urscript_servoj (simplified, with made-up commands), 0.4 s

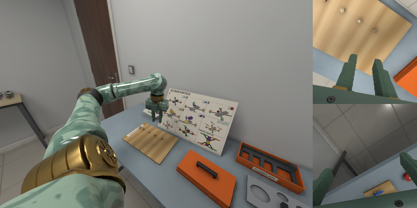R joints 153 80 -139 124 -116 105 -172, 399 -380 136, 0 0 -100, 0 100 0, 110. L joints 35 92 -12 109 138 -123 -77, 399 488 169, -1 0 -100, 66 -75 0, 27. Torso joints 237. Base. Head 60 26. Camera 157 80 502, 45 78 -44, 86 -50 0
right: servoj([2.6664, 1.3924, -2.4200, 2.1723, -2.0255, 1.8307, -3.0062])
right: rq_move(0)
left: servoj([0.6101, 1.6070, -0.2166, 1.9052, 2.4136, -2.1502, -1.3421])
left: rq_move(192)
set_torso([0.237])
set_base([0.000, 0.000, 0.0000])
set_head([1.0439, 0.4577])

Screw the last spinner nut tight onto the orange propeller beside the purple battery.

right: servoj([2.6660, 1.3930, -2.4205, 2.1730, -2.0264, 1.8303, -3.0058])
left: servoj([0.6317, 1.8184, -0.4958, 1.7972, 2.3254, -1.7516, -1.0825])
set_base([0.000, 0.000, -0.0003])
